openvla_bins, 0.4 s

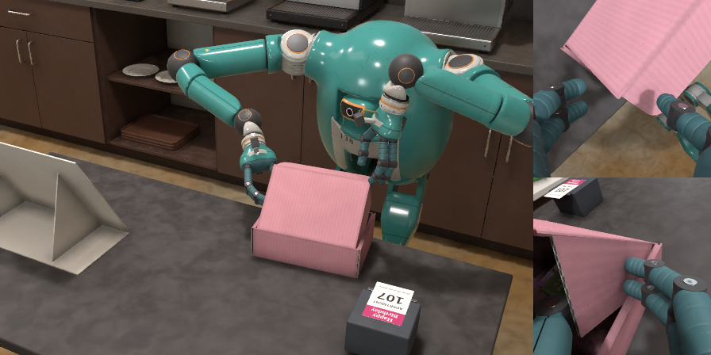R 3 49 1579, 22 81 -54, -98 20 -9, 2, tips 0 -11 146, 12 10 147, -12 8 147. L 230 -20 1485, -25 86 44, -29 -50 82, 65, tips 0 42 145, 12 -41 146, -12 -40 146. Base. Camera 910, 1 -88 -48

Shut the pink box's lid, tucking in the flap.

128 128 128 128 128 128 0 128 128 128 128 128 128 128 128 128 123 126 130 127 134 128 133 128 128 128 128 128 128 128 128 128 128 128 128
